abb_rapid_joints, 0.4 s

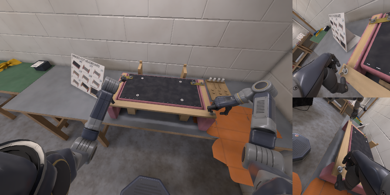R joints 39 55 -24 52 58 -108 -92, 534 -338 192, 0 0 -100, 11 99 0, 22, tips 16 21 107, 16 73 108, 6 43 74, -10 40 66, -21 39 60. L joints 30 34 -36 91 -13 -101 59, 533 326 189, 0 0 -100, -51 -86 0, 22, tips 17 -21 107, 17 -72 108, 6 -43 74, -10 -40 66, -21 -39 60. Torso joints 700. Base. Camera 112 12 739, 66 10 -75, 16 -99 0
T_ROB_R: MoveAbsJ [38.5,55.1,-24.4,51.6,58.3,-108.3,-92.2], vmax, fine, tool0;
T_ROB_R: g_MoveTo 22.2;
T_ROB_R: Set_thumb [16.3,21.0,106.6];
T_ROB_R: Set_index [16.4,73.3,107.6];
T_ROB_R: Set_middle [6.4,43.2,74.0];
T_ROB_R: Set_ring [-9.7,40.4,65.9];
T_ROB_R: Set_little [-21.3,39.1,59.8];
T_ROB_L: MoveAbsJ [30.0,34.1,-36.4,90.7,-13.3,-101.3,59.1], vmax, fine, tool0;
T_ROB_L: g_MoveTo 22.2;
T_ROB_L: Set_thumb [16.5,-20.6,106.6];
T_ROB_L: Set_index [16.7,-72.1,107.7];
T_ROB_L: Set_middle [6.2,-43.5,74.5];
T_ROB_L: Set_ring [-9.8,-40.4,66.3];
T_ROB_L: Set_little [-21.2,-39.4,59.8];
Set_torso [699.7];
Set_base [0.0,0.0,0.0];

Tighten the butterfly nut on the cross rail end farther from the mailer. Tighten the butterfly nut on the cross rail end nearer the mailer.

T_ROB_R: MoveAbsJ [33.1,62.0,-27.7,37.6,59.3,-110.6,-108.7], vmax, fine, tool0;
T_ROB_R: g_MoveTo 12.0;
T_ROB_R: Set_thumb [17.3,26.7,106.7];
T_ROB_R: Set_index [17.6,66.7,107.7];
T_ROB_R: Set_middle [6.5,43.2,74.1];
T_ROB_R: Set_little [-21.1,39.1,59.9];
T_ROB_L: MoveAbsJ [27.0,35.8,-34.9,85.9,-15.8,-103.7,66.6], vmax, fine, tool0;
T_ROB_L: g_MoveTo 15.1;
T_ROB_L: Set_thumb [16.9,-25.2,106.7];
T_ROB_L: Set_index [17.2,-67.0,107.7];
T_ROB_L: Set_middle [6.2,-43.5,74.6];
T_ROB_L: Set_little [-21.0,-39.5,59.9];
Set_base [-0.2,0.0,0.0];
